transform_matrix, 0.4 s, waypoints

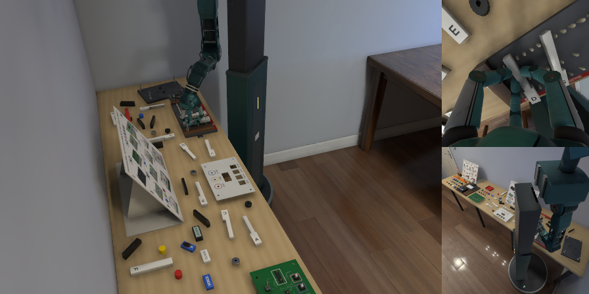R 47 249 40, 4 -5 -100, -27 -96 4, 15, tips 0 -15 150, 16 9 152, -12 7 150. Base. Camera -791 1507 954, 39 -72 -58, -89 -46 -3
matrix: 0.962 -0.269 0.037 0.047 -0.267 -0.962 -0.051 0.249 0.049 0.040 -0.998 0.040; gripper: 0.015; thumb: 0.000 -0.015 0.150; index: 0.016 0.009 0.152; middle: -0.012 0.007 0.150
base: 0.000 0.000 0.000

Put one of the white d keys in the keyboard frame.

matrix: 0.962 -0.269 0.037 0.046 -0.267 -0.962 -0.052 0.248 0.049 0.041 -0.998 0.037; gripper: 0.000; thumb: 0.000 -0.009 0.147; index: 0.003 0.001 0.145; middle: -0.004 0.002 0.145
